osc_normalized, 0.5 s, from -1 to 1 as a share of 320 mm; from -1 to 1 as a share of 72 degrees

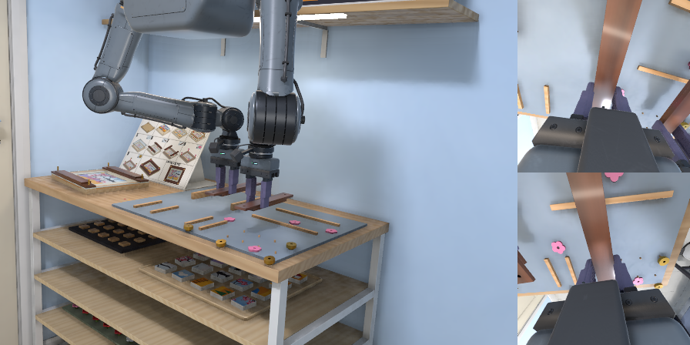R 199 -62 89, 0 0 -100, 21 -98 0, 36. L 231 108 88, 0 0 -100, 21 -98 0, 35. Base. Camera -672 -959 402, 68 71 -18, 73 -69 6

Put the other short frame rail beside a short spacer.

[0.000, 0.000, 0.000, 0.000, 0.000, 0.000, 0.99, -0.001, 0.001, -0.001, 0.000, 0.000, 0.000, 0.46, -0.028, 0.416, 0.129]
